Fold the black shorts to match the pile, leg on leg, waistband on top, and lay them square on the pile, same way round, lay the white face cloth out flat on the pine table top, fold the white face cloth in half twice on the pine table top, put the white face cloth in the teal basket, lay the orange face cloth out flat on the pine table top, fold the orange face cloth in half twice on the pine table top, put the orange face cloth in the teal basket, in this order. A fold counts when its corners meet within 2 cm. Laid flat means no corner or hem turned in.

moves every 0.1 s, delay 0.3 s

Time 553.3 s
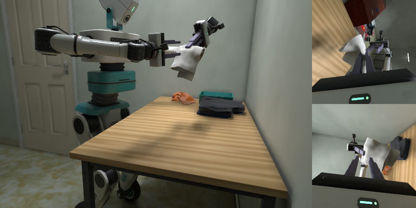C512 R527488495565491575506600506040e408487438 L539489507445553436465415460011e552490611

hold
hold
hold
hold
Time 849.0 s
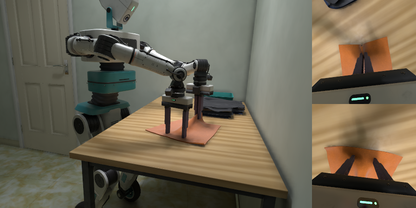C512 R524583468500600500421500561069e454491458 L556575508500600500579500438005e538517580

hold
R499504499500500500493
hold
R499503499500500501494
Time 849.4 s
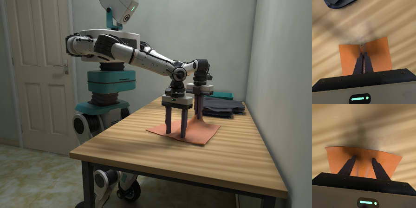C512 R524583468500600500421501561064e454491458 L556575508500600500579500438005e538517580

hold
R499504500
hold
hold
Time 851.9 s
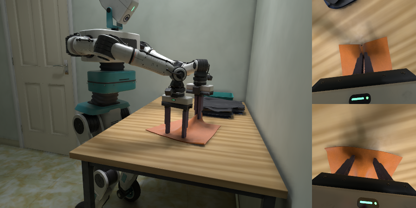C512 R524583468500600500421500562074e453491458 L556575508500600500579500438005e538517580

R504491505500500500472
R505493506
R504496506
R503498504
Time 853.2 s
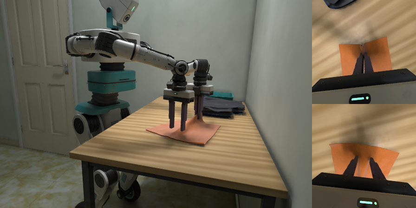C512 R526577470500600500421501562044e454488458 L556575508500600500579500438005e538517580

R497508497
R499509498
R500509499
R500507500
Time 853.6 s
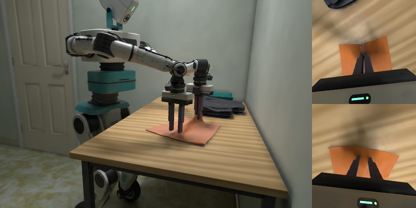C512 R524579468500600500421501562034e453489457 L556575508500600500579500438005e538517580

R500506500
hold
hold
hold
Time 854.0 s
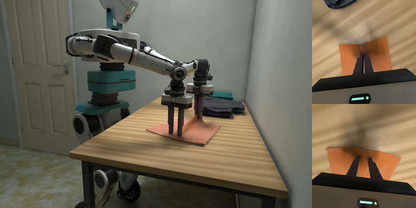C512 R524582467500600500421500562034e453491457 L556575508500600500579500438005e538517580

R500501500
hold
R500502500
hold
R500502500
hold
R500503500500500501495
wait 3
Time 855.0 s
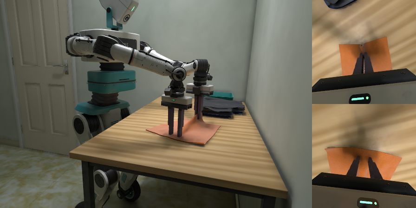C512 R524583467500600500421501562034e453491457 L556575508500600500579500438005e538517580

hold
hold
R500502500501500500495
hold
R499503500500500500495
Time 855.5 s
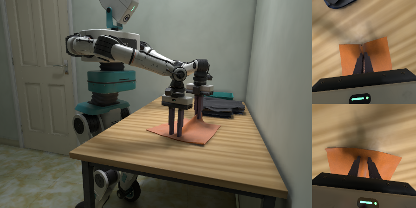C512 R524583467500600499421500562029e453492458 L556575508500600500579500438005e538517580

hold
R499502500500500500495
hold
R500503500500500500495
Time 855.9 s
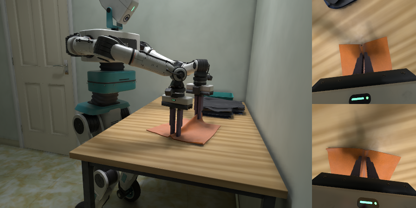C512 R524583467500600500421500562019e453492457 L556575508500600500579500438005e538517580

hold
R499503500500500500497
hold
hold
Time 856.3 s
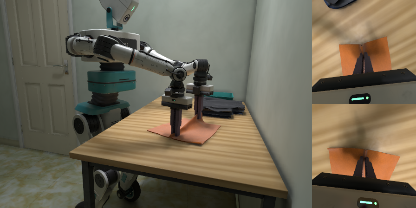C512 R524583467500600500421500562009e453492457 L556575508500600500579500438005e538517580

hold
hold
hold
hold
hold
hold
hold
hold
hold
hold
R499504500
hold
R499503500
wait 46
R500501500
R500498500 L500499500
R500494500 L500498500
R500489501 L501497501
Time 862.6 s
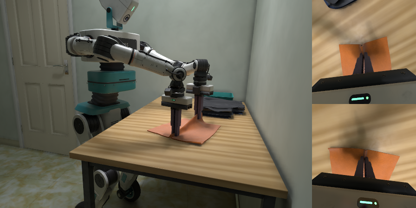C512 R524583467500600500421501562005e453492457 L556575508500600500579500438005e538517580

R500484501 L500495501
R500483500 L500494501
R500482500 L500494501
R500482500 L500493501
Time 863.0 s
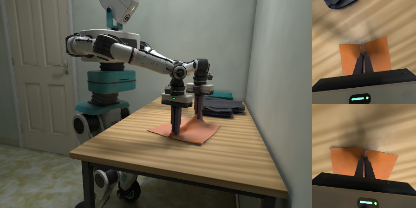C512 R524580468500600500421500562005e453490457 L556575508500600500579500438005e538517580

R500482500 L500492500
R500482500 L500491500
R501482500 L500490500
R500482500e499488500 L500489500
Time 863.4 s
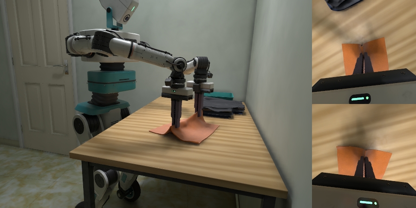C512 R524572468500600500421500562005e452487456 L557572509500600500579500438005e539516581

R500482500 L500488500
R500482500 L500488501
R501482499 L500487501
R501482499 L500486500
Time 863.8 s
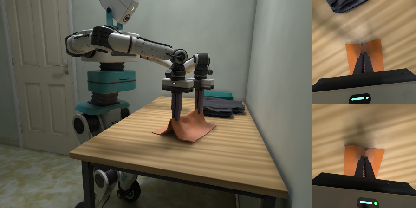C512 R524564468500600500421500562005e451482456 L557567509500600500579500438005e540514580

R500482499 L500485499
R500482499499500499500 L501485500499500499500
R502483498498500498500 L503484498498500498500
R505483497498500497500 L505484497498500497500
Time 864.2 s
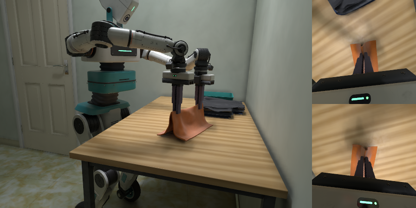C512 R524556467500600500421500562005e450479456 L557562509500600500579500438005e540512580

R507485495497500496500e498489500 L507485494497500496500e504490501
R508488493496500496500e498489501 L509487493496500495500
R509492493496500495500 L511490492496500495500
R511495492496500494500 L512495491495500494500
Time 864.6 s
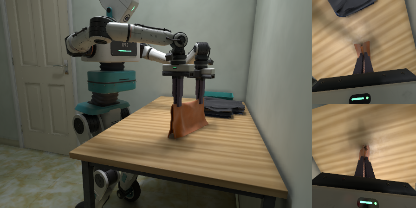C512 R525549467503600498421504562005e449475455 L558555508503600498579496438005e541509580

R512497491495500493500 L513497490495500493500
R513498490495500493500 L514498490495500493500
R514498489495500494500 L515498488495500494500
R514499489496500494500 L516498488495500494500
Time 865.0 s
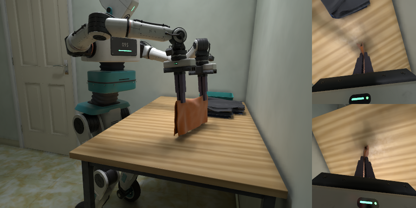C512 R529545463511599492422513561005e448472455 L562550504511599492578486439005e542506581

R513500491496500495500 L514499489496500494500
R511500491497500496500 L512499491497500495500
R509499494498500497500 L509499493497500497500
R506499496498500498500 L506500496498500498500
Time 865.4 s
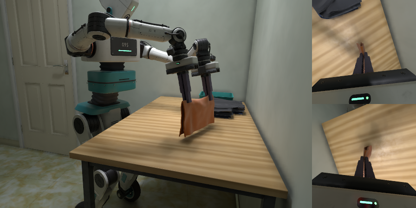C512 R535544459520597485424525560005e448472455 L569550500519597485576475440005e542506580

L503500498
R500500499 L501500499
hold
hold
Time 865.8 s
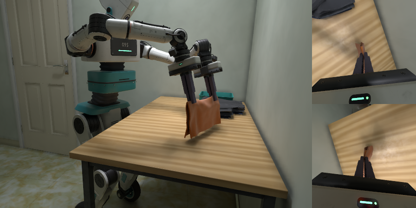C512 R539544456524595481425530559005e449472456 L573549496524595481575469441005e542506580

hold
hold
hold
hold
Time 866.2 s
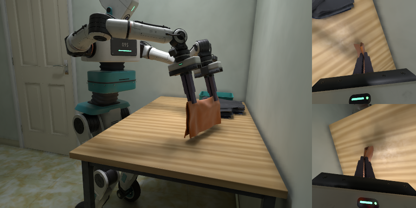C512 R539544456524595481425531559005e449472455 L573549496524595481575469441005e542506580

hold
hold
hold
R499501501500500499500 L499501501499500499500
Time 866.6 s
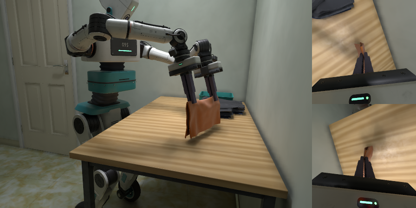C512 R539544456524595481425531559005e449472455 L573549496524595481575469441005e542506580

R498503502 L498502501
R497505502499500498500 L497504502499500499500
R496507503498500498500 L496505503498500498500
R494508504498500498500e495497497 L495507504498500497500
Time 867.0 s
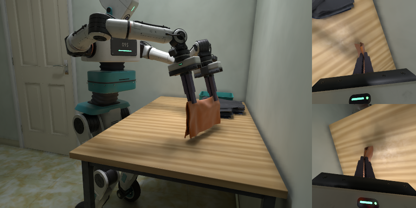C512 R539544456525595481425531559005e449472455 L573550496525595481575469442005e542506580

R494508506498500497500 L495507504498500497500
R493507506498500497500 L493507504497500497500
R492508506498500497500 L493506505497500497500
R491507506497500497500 L493506506498500496500
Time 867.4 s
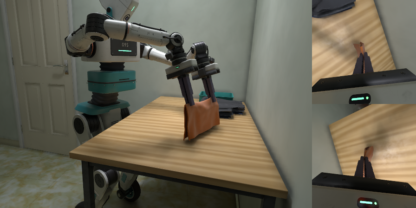C512 R537547457527594478426535558005e447472454 L571552498527594479574465442005e543509583

R491506507497500497500 L493505505498500496500
R492506506498500497500 L492505506498500497500
R492506506498500497500 L492505506497500497500e502505513
R491506506497500497500 L493505506497500497500
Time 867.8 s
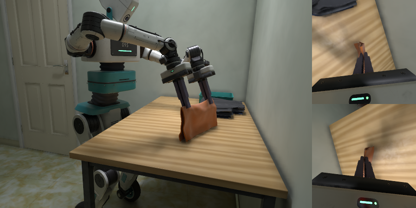C512 R533550460531592475428540557005e443472452 L568554500532591475572460444005e543514589

R491506507497500496500 L493505506497500497500
R492507506498500496500 L493506506498500497500
R492507506498500497500 L492506505498500496500
R492508506498500498500e498498499 L493506505498500496500
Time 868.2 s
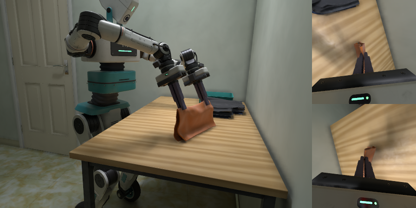C512 R530553463536589471430546555005e441472450 L565557502536589472570454445005e544517594

R492508506498500497500e500500500 L493507505497500497500
R493508506497500497500 L493507505497500497500
R492509506497500497500 L494507505498500497500
R493509506498499497500 L494508505498500497500
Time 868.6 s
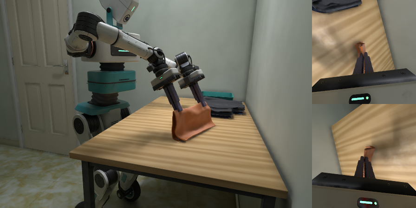C512 R526556465540586468433551553005e439473449 L561559505541586469567449447005e543520598

R493509505498500498500 L494508505498500497500
R493509505498500498500 L494508505498500497500
R493509505498500497500 L494508505498500497500
R493509505498500497500 L494508504497500497500
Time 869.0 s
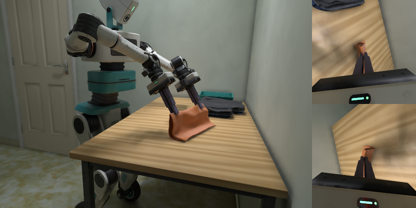C512 R523560468545582465435557551005e439475448 L559563507544583465565444449005e542523602

R493509505498500497500 L494507504497500497500e494511508
R493509505498500497500 L494508505498500497500e492514508
R493509505497500497500 L493508505498500497500e492514507
R493509505 L493508505498500497500e492513508
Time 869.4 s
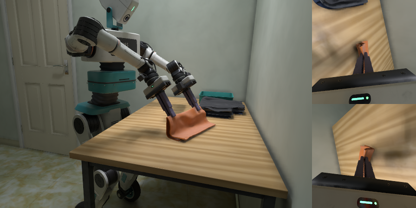C512 R520564470548580463437561549005e439478448 L556566509548580463563439451005e541526606

R493509506498500498500 L494507505498500497500e491512508
R493509506498500497500 L494507505498500497500e491512508
R492509506 L493508505498500497500e490512507
R493509505499500498500 L493508505e490512507
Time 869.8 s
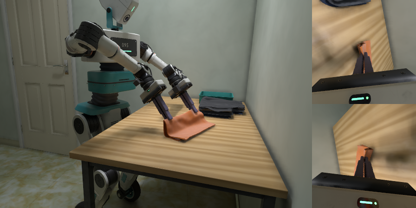C512 R517568473551576460440564547005e440481448 L553570511551576460560435453005e538532610

R493509506498500498500 L493507505498500498500e490511507
R492509506498500498500 L493508505498500497500e490512508
R492508506498500498500 L493508505498500497500e489511508
R493509505498500498500 L493508505498500498500e488511508
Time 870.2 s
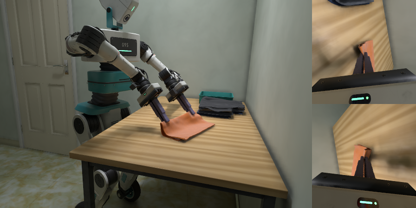C512 R514571475553574458442568545005e441485449 L550573514553574458558432455005e533537613

R493509505498500498500 L494507505498500498500e488510508
R493508505499500498500 L494506505498500498500e489510508
R495506505499500498500 L495505504499500498500e490509507
R496505503 L496504503499500498500e490508505
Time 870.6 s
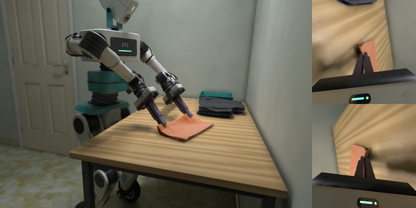C512 R511575478556571456444571543005e443490450 L547576516556571456556429457005e529542617

R497503502499500499500 L497503502e491507503
R498502501 Le495504502
hold
hold
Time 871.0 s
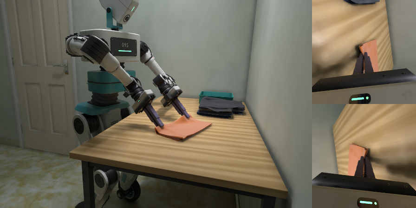C512 R508578480557569455446573542005e444493451 L545579518557568455554427458005e524546620

hold
R501499500
R501497500 L500498500e494504500
R501495500 L500496500e491506500
R500494499 L500495500499500499500e493505500
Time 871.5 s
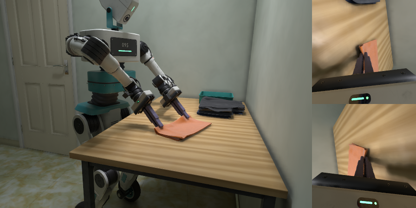C512 R508579480558568455446573542005e444494451 L544579518558568455554427458005e523547620

R500493499 L501494500e497503499
R501493499499500499500 L501493500e500501498
R501493499 L501493499499500499500e501499498
R501493499 L500494499
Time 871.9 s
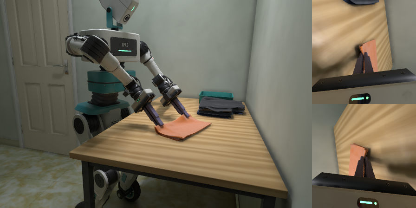C512 R508577480558568455446573542005e444493451 L544577518558568455553426458005e521548620

R501492499499500499500 L500494499
R501492499 L501494500500500499500
R501493499 L501494500499500498500
R501493499500500499500 L501493499
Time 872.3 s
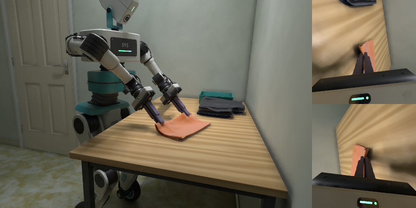C512 R509573479558567454447574541005e444491450 L545575518558567454553426459005e521549620

R501493500499500499500 L501494499
R501493499499500499500 L501493499499500499500
R501493499499500499500e501493500 L501494499
R501493499 L501494499499500499500
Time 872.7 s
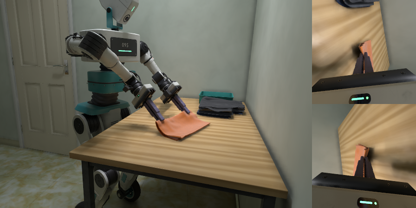C512 R509570479559566454448575541005e443490450 L545572518559566454552425459005e521548619

R501495500499500499500 L501496500
R501497500 L501497500
hold
hold
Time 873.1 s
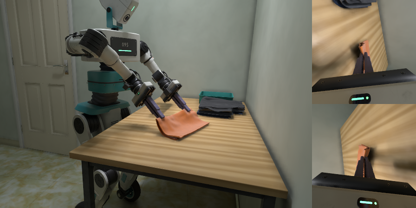C512 R509567479560565453449576540005e443487450 L545569517560565453551424460005e522548619

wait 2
R500501500 L500501500
R499503501 L499503501
R498505501501500501500 L498505502
R497506502 L497505502501500500500
R496507502501500501500 L497506502501500501500
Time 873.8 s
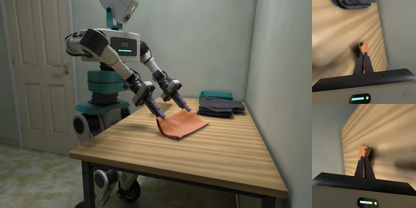C512 R510567479560564453449577539005e443487450 L546569517560565453551424460005e522548619

R496508503 L497507502
R497509502501500501500 L497507503500500501500
R497509502 L497507502501500501500
R497508502501500501500 L497507502
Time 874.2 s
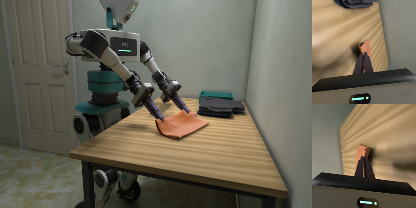C512 R508570480559566454448575540005e443489450 L544571518559566453552425459005e521548619

R497508503 L497507502e501500501
R497508503 L498507502500500501500
R497509502 L498507501
R498508501500500501500 L498507501
